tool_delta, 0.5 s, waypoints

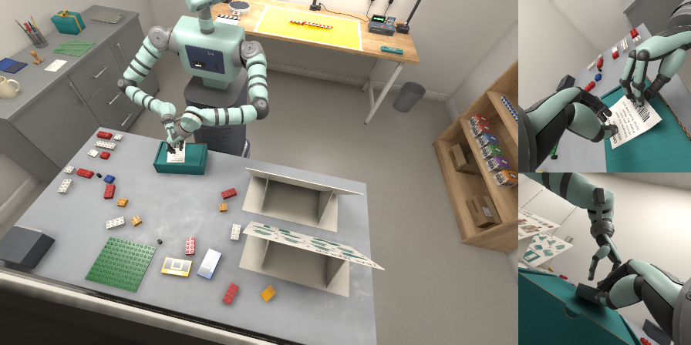R -328 841 740, 37 57 -73, 0 -79 -61, 0, tips 13 35 104, 18 42 105, 4 46 105. L -309 823 681, 0 100 1, 94 0 33, 16, tips 13 -25 104, 17 -54 105, 3 -53 105. Base. Camera 1741, 6 82 57, 100 -7 0

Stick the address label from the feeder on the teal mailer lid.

R498491504504500501500t504508497i499493497m500497498 L509487535500500500501i500501500m500500500 B500500500
